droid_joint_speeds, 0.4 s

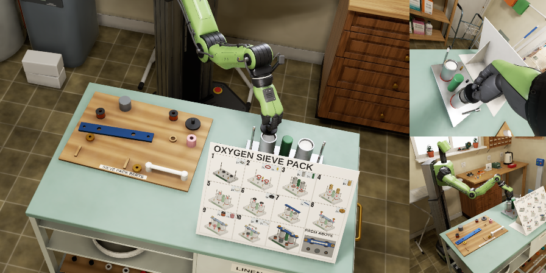R joints 52 8 77 -92 8, 697 -241 181, 0 0 -100, 97 -23 0, 3, tips 15 37 124, 24 55 126, 6 54 125, -10 43 56. Torso joints 706. Base. Camera 1471 -1108 1500, -50 39 -78, 58 81 4

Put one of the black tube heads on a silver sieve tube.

[-0.03, -0.02, -0.05, 0.07, -0.02, 1.00, 0.004, 0.009, -0.004, -0.001, -0.004, -0.001, 0.000, -0.003, -0.001, 0.000, 0.000, 0.000, 0.000, 0.000, 0.000, 0.000]
